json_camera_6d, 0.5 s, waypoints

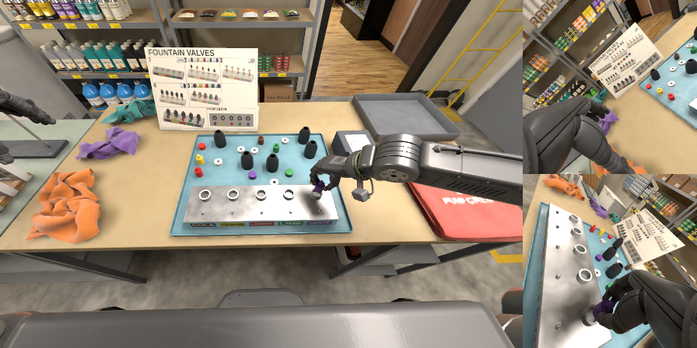R 164 29 506, 0 60 80, -70 -57 43, 17, tips 13 25 104, 20 55 105, 5 55 105, -9 35 47, -19 35 42. L -409 -65 323, 0 60 80, 3 80 -60, 81, tips 13 10 103, 18 -89 104, 3 -89 105, -11 -90 102, -24 -88 86. Base. Head -1 53. Camera 527, 0 -60 -80
{"right": {"position": [0.164, 0.029, 0.506], "rotation": [-0.715, 0.559, -0.420, -0.699, -0.575, 0.426], "gripper": 0.017, "thumb": [0.013, 0.025, 0.104], "index": [0.020, 0.055, 0.105], "middle": [0.005, 0.055, 0.105], "ring": [-0.009, 0.035, 0.047], "little": [-0.019, 0.035, 0.042]}, "left": {"position": [-0.409, -0.065, 0.323], "rotation": [1.000, -0.022, 0.013, 0.025, 0.798, -0.602], "gripper": 0.081, "thumb": [0.013, 0.010, 0.103], "index": [0.018, -0.089, 0.104], "middle": [0.003, -0.089, 0.105], "ring": [-0.011, -0.090, 0.102], "little": [-0.024, -0.088, 0.086]}, "base": [0.000, 0.000, 0.000], "head": [-0.024, 0.924]}

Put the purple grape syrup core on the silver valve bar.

{"right": {"position": [0.164, 0.033, 0.510], "rotation": [-0.715, 0.558, -0.421, -0.699, -0.572, 0.429], "gripper": 0.002, "thumb": [0.014, 0.039, 0.100], "index": [0.019, 0.048, 0.103], "middle": [0.005, 0.048, 0.102], "ring": [-0.008, 0.035, 0.047], "little": [-0.018, 0.035, 0.043]}, "left": {"position": [-0.409, -0.065, 0.323], "rotation": [1.000, -0.022, 0.012, 0.025, 0.798, -0.602], "gripper": 0.081, "thumb": [0.013, 0.010, 0.103], "index": [0.018, -0.089, 0.104], "middle": [0.003, -0.089, 0.105], "ring": [-0.011, -0.090, 0.102], "little": [-0.024, -0.088, 0.086]}, "base": [0.000, 0.000, 0.000], "head": [-0.024, 0.924]}
